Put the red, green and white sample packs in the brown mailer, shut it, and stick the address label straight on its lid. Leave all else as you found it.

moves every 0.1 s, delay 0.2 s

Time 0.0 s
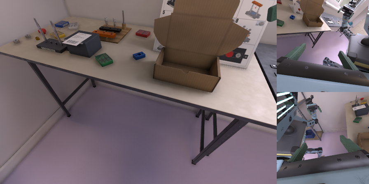C547 R550510290409540493499516599110e627552260 L435524277586543527542470414110e369573243

hold
R500497499 L500498500e497496496
R500491499e499492499 L500492499e493487488
R500484498e498484498 L500484498e490477483
R500478498501500500500e497479499 L500477498501500500500e490470483
R500474499e496476501 L500473500e490465485
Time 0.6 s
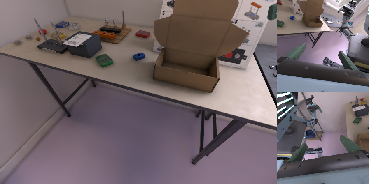C547 R550510291409540493499516599110e626552261 L436524277586543527542470414110e367571240

R500475501e497476500 L499476501e492468487
R500480501e498479498 L499480500e495475490
R500483501e498482497 L500483500e497479492
R500482500e498481498 L500482500e497478492
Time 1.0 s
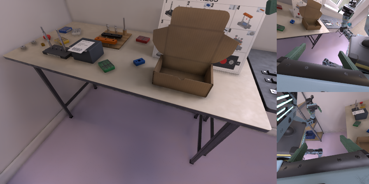C547 R550509293409541493499515599110e625552264 L435523280586542527542470414110e363567238

R500482500e498481498 L500482501e497477492
R500480501e498480499 L500480501e496474492
R500481501e498480499 L500480501e496474492
R500482500e498481499 L500481500e496475491
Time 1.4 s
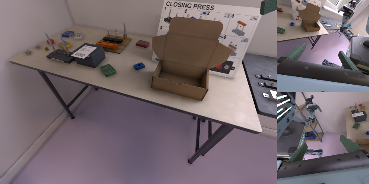C547 R550509296409540493499515599110e624552266 L436524283586543527542470414110e362566237

R500484501e499482498 L500484500499500500500e497477491
R500489501499500500500e500486496 L500489501e498483491
Le498490492
R500500501
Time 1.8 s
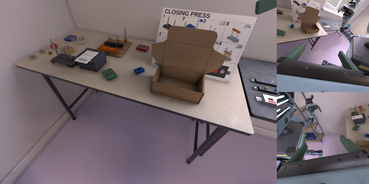C547 R550511298409540493499515599110e624554267 L436525285586543527542470414110e361565236

hold
R500499500 L500499500
hold
B501501501
B504505504
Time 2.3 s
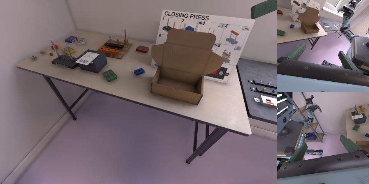C547 R550512299409540492499516599110e624554267 L436526286586543527542470414110e360565234

B511511511
B518519518
B525526524
B529531528
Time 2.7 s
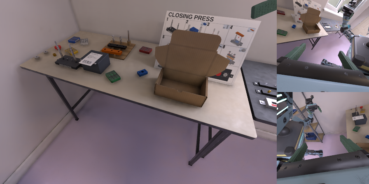C547 R550512299409540493499516599110e623554267 L435526286586543527542470414110e360565235

B531533531
B531533531
B529531530
B526528527
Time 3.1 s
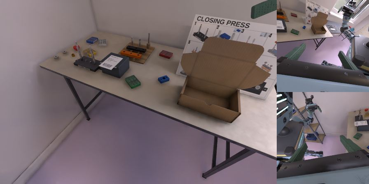C547 R550512299409540492499516599110e624554267 L436526286586543527542470414110e360564234

B521523522
B515516515
B508508507
hold
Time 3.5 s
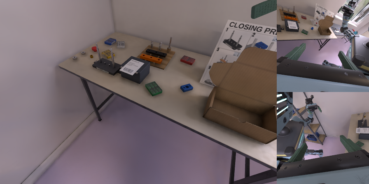C547 R550512299409541492499517599110e624554266 L436526286586543527542469414110e361564234

hold
hold
hold
hold
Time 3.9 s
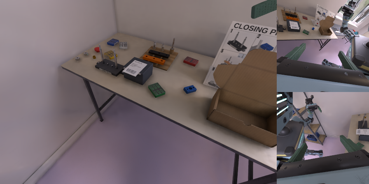C547 R550512299409540493499516599110e624554267 L436526286586543527542470414110e360565235

hold
hold
R496511508499504497500 L505510509499496502500
R491524516497508493495 L511522519499492503500
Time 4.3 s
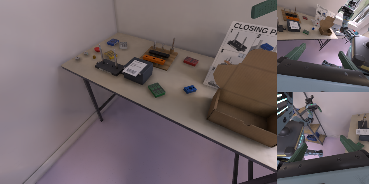C547 R550512299409540493499516599110e624554267 L436526286586543527542470414110e360564234

R488534523496511491500 L517532528499489505500
R486540528496512489497 L519537532498487506497
R486544530496514488500 L520539535498486506500
R485543529496514488497 L521540535498486506500e504496517
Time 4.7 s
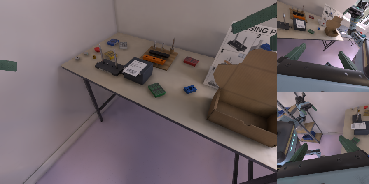C547 R545525308414552503516520597102e624555267 L442538297578549538556471423108e359562233

R486543529495514488500 L521539535498486506500e512509528
R486544530495515487497 L521540536498485506497
R486543530495515487500 L520540535498485507500
R486543529496514488497 L521539535499486507500
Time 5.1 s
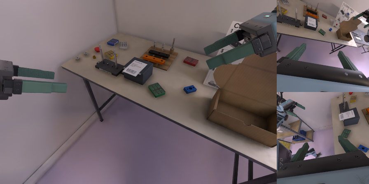C547 R538544321427567516540522589096e620557270 L450556313564557551573474437104e363565244

R487543528496514488500 L520538534499486506500
R487543528496514487497 L519537533498486506500
R487542529495515487500 L515530527498488505500
R486542528495515488497 L511522519499491504497
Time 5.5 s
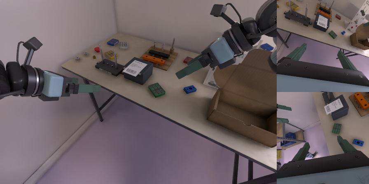C547 R532563333445580524561518577090e612558276 L458573327547564561587480454104e376575258

R486543527496514488500 L506512510500495502497
R487542527496514488497
R488541527496514487500
R488538525496513488500
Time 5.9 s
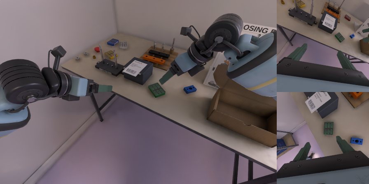C547 R526582346467590528578510561084e600560284 L461579333539566564591483462101e382579262

R490531520497511491500
R493523514498508493500
R497512508499505496500
R499503502500502499497
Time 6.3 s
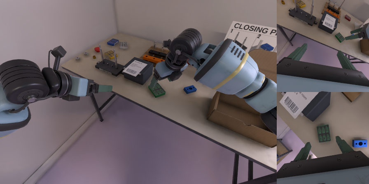C547 R522595354485595528588501548084e586561289 L461579333539566564591483462101e382579262

R500499500500500500497
hold
hold
hold
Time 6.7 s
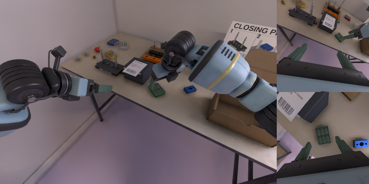C547 R522596355486595527589500546081e585560289 L461578333539566564591483462101e382579262

R499511504500501500500
R497522507500501500494
R496527508500501500500
R496526508500501500497
R497523507
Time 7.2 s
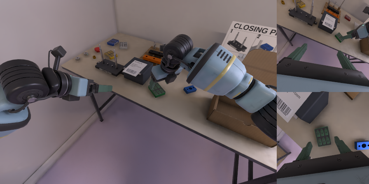C547 R521602357486595527589500545075e583563289 L461579332539566564591483462101e382579262

R498518505
R498510502
R499503501
hold
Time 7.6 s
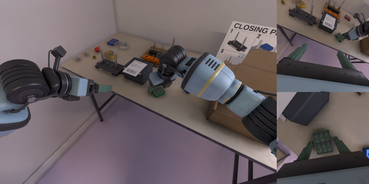C547 R520611360487595527589500545072e580566289 L461579332539566564591483462101e382579262

R500500500500500500481
R500500500
hold
hold
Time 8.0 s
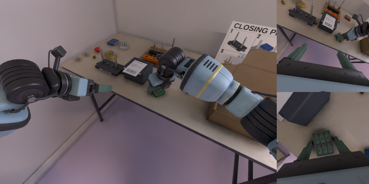C547 R519611360487595527589500545062e580566289 L461578333539566564591483462101e382579262

hold
hold
R501487499
R503473496500500500495
R507465492501502500500
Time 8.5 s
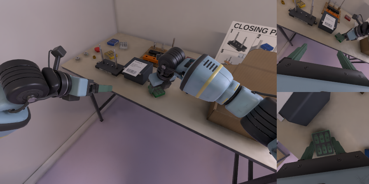C547 R520609360487595527589500545055e580565289 L461579332539566564591483462101e382579262

R514467487500504500490
R527474482500509500500
R537483478501514500500
R544486475501516500500
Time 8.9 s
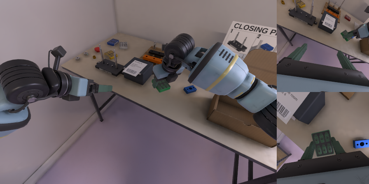C547 R526596354489595529592499538055e589561288 L461579332540566564591482462101e382579262

R545487474500517500500
R545487474500517500500
R546487473500517499500
R546488473500517500500
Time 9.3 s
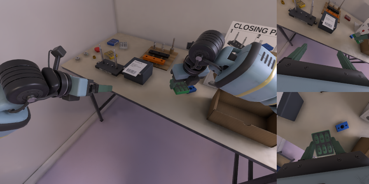C547 R545590344496594533599499515055e606561280 L461578332540566564591482462101e382579262

R547489474500518500500
R547492475499518500500
R547494475499518500500
R549499476499518501500
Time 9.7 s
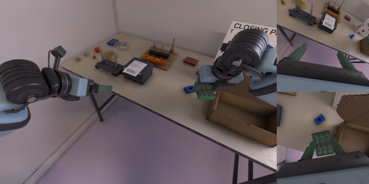C547 R563585334503594534600499492055e617559272 L461578333540566564591482462101e382579262

R549502477499518501500
R548506479499517500500
R545509482499516500500
R536509487499513500500
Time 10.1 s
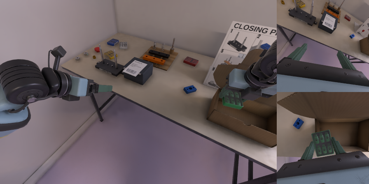C547 R587586323512595530593500463055e632557255 L461578332540566564591482462101e382579262

R527507491499510500500
R514504495
hold
R500500500
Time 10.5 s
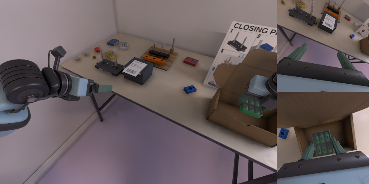C547 R598589319516595527587500450055e637556247 L461578333539566564591483462101e382579262

R500500500
R500502500
R501511501
R502521502
R504529503
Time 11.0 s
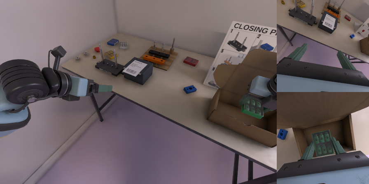C547 R598590319516595527587500450055e637556246 L461578333539566564591483462101e382579262

R504533503
R503532502
R502527502e500505497
R501521501500501500500e500503499
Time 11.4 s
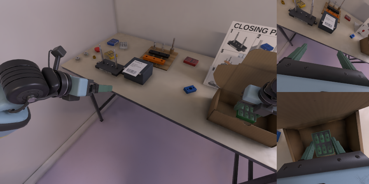C547 R600601320516595526587500450055e637559245 L461578332539566564591483462101e382579262

R500515500500501500515
R500508500
R500502500
R500501500
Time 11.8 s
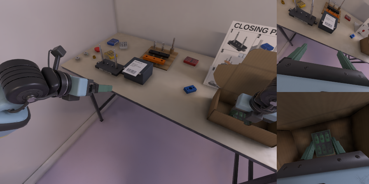C547 R600610321516595526586500449057e637561244 L461578332539566564591483462101e382579262

hold
hold
R500489499
R499475499
R498463498
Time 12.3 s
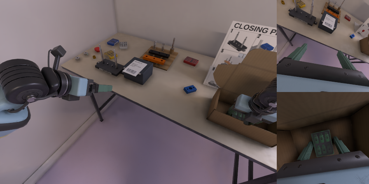C547 R600609321516595526586500449070e637560244 L461578332539566564591483462101e382579262

R494459497
R487461501501499500500
R476467507502497499503
R466478514502496498500
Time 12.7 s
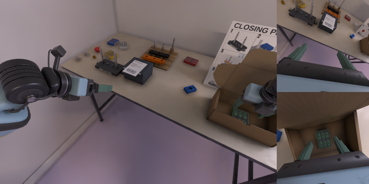C547 R597593320515595528587500450070e637557247 L461578332539566564591483462101e382579262

R458486521503495497500
R455490526503494497500e471504541
R456491529503494497503e471497539
R459492532504494498500e469495536
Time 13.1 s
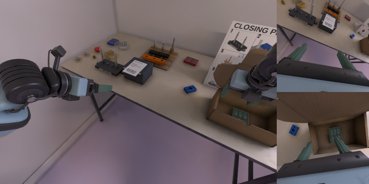C547 R581585328517593532590499456073e627558262 L461578332539566564591483462101e382579262

R460493535504494498503e468496533
R463494537503493498500
R465495540503493499500
R467496542504494499500
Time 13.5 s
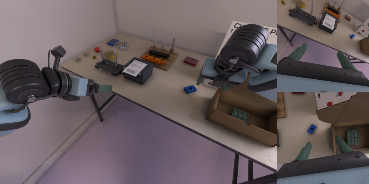C547 R563582342517591538594498465079e612556277 L461578332539566564591483462101e382579262

R469496543504494499503
R470496544504494499500
R471496544503494500500
R470495542503493501500
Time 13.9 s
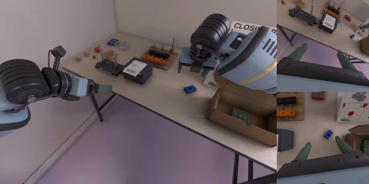C547 R549580360514589544596498473082e596554287 L461578332539566564591483462101e382579262

R470495539504493501500
R475496531503495501500
R482496522502497501500
R491498512
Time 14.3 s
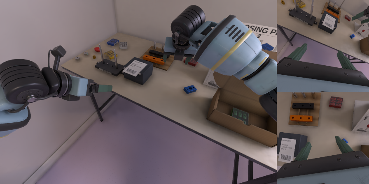C547 R538578375510587548598499481082e583550292 L461578332539566564591483462101e382579262

R498499504501499500500
hold
hold
R500501500
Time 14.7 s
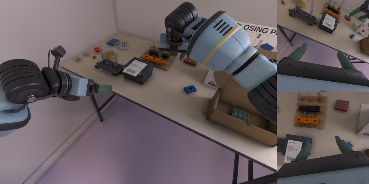C547 R534577379509587549599500483082e576548294 L461578332539566564591483462101e382579262

hold
B502500501
B510502505
B521505510
B532509515
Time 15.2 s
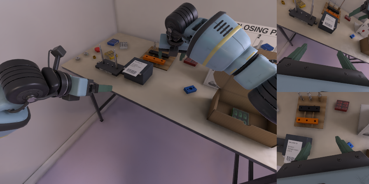C546 R534577380508587549599500484082e576548294 L461578333539566564591483462101e382579263

B542511520
B550513524
B556515527
B561517529
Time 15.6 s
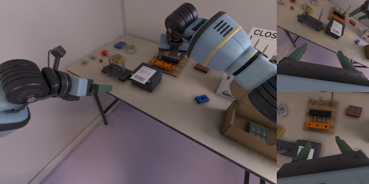C547 R534577379508587549599500484082e576548294 L461578333539566564591483462101e382579262

B564518531
B565518532
B563517531
B560516529
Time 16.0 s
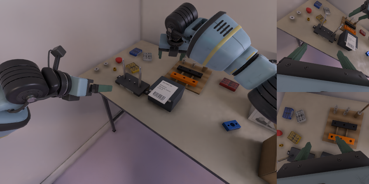C547 R534578379509587549599500483082e576548293 L461578332539566564591483462101e382579262

B554515526
B548513523
B540510519
B530508515
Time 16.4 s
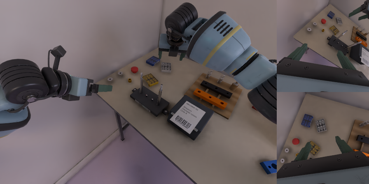C547 R534578379509587549599500483082e576548293 L461578332540566564591482462101e382579262

B520505510
B509502505
hold
hold
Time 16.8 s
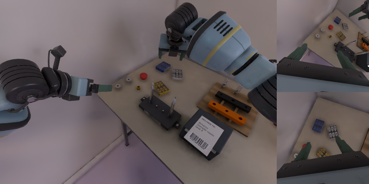C547 R534578379509587549599499483082e577548293 L461579332540566564591482462101e382579261

hold
hold
hold
hold
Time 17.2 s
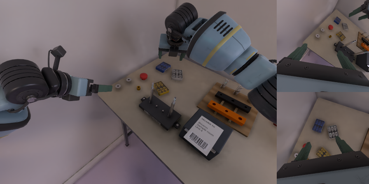C547 R534578379509587549599500484082e576548293 L461578332539566564591483462101e382579262

R508511498 L508491503500496500500
R516523497 L517481507501491501500
R525534497 L523470511501487502500
R526537496 L523462512501484503500
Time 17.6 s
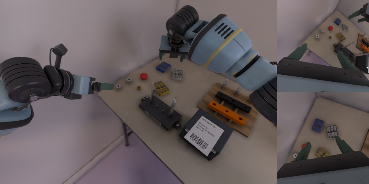C547 R538582379509587549599500483082e580551293 L465575334535566566593483468101e387578268

R522533496 L518456511500484503500e539465542
R516523497 L512453510499487504500e525446536
R508511498 L506451510498490504500e514435528
R503504499 L503450510498492504500e509432519
